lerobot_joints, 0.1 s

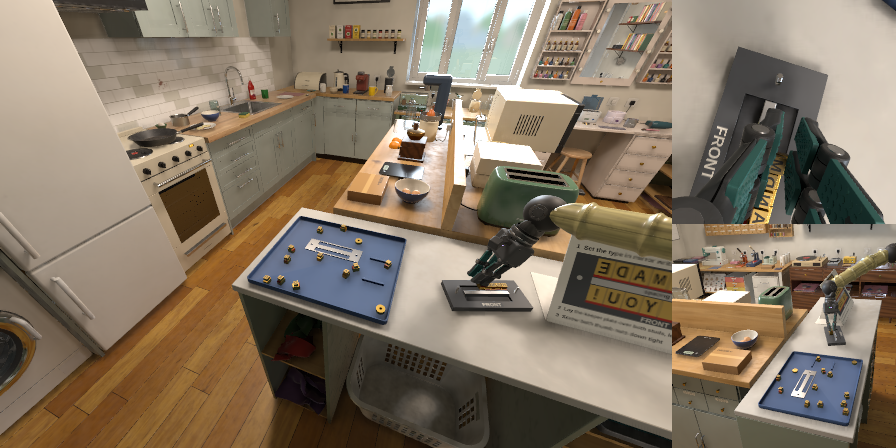R joints 130 72 40 109 -62 -65 -66, 651 -417 950, 1 37 -93, 100 -1 0, 13. Torso joints 642. Base. Camera 138 -2 1506, 81 0 -59, -1 -100 0
{"j1.pos": 129.5, "j2.pos": 71.6, "j3.pos": 39.8, "j4.pos": 108.7, "j5.pos": -62.5, "j6.pos": -64.6, "j7.pos": -65.5, "grip.pos": 12, "t1.pos": 641.8, "forward.pos": 0.0, "left.pos": 0.0, "turn_left.pos": 0.0}

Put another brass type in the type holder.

{"j1.pos": 129.4, "j2.pos": 71.8, "j3.pos": 39.5, "j4.pos": 108.9, "j5.pos": -62.8, "j6.pos": -64.4, "j7.pos": -65.6, "grip.pos": 8, "t1.pos": 641.9, "forward.pos": 0.1, "left.pos": 0.0, "turn_left.pos": 0.0}
